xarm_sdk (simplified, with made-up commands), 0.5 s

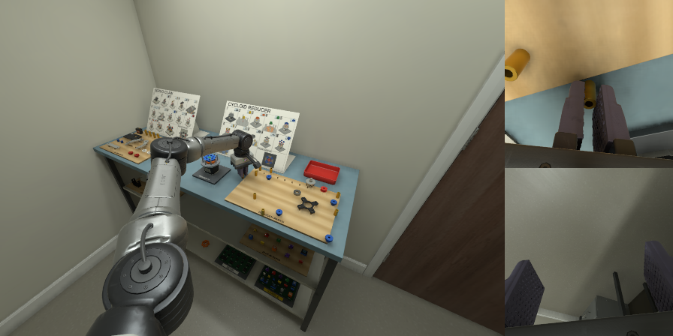R 377 -427 292, 0 0 -100, 0 -100 0, 94. L 201 831 34, 0 0 -100, -91 -42 0, 12. Base. Head 84 35. Camera 169 88 579, 9 82 -57, 99 -10 0
right.set_servo_cartesian([377.3, -426.8, 291.9, -180.0, 0.0, 0.0])
right.set_gripper_position(850)
left.set_servo_cartesian([200.8, 831.0, 33.7, 179.9, 0.2, -64.9])
left.set_gripper_position(110)
base.move(0.0, 0.0, 0.0)
head.move(84.0, 35.0)

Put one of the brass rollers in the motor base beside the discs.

left.set_servo_cartesian([176.2, 846.4, 101.5, 180.0, 0.2, -57.3])
left.set_gripper_position(75)
base.move(-0.1, 0.0, 0.0)
